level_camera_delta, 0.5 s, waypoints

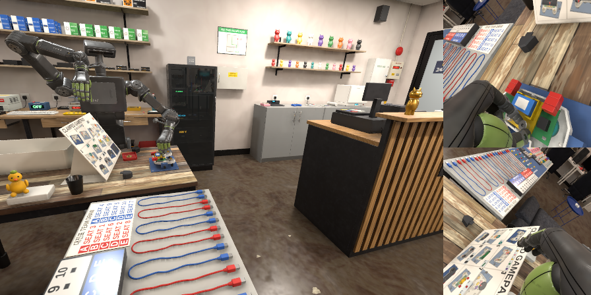R -709 137 1132, 0 100 0, 41 0 -91, 96, tips 15 -12 123, 21 106 124, 4 106 125, -13 107 122, -28 104 102. L -327 439 1149, 1 100 2, 22 -2 98, 1, tips 19 -36 124, 16 -59 124, 7 -44 65, -10 -41 57, -22 -41 53. Base. Camera 1244, 1 32 95, 100 -4 0

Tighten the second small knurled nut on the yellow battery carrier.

R500500500500500500500 L502501501499463500502t500501500i500498500m500500501r500500500l500500500 B500500500
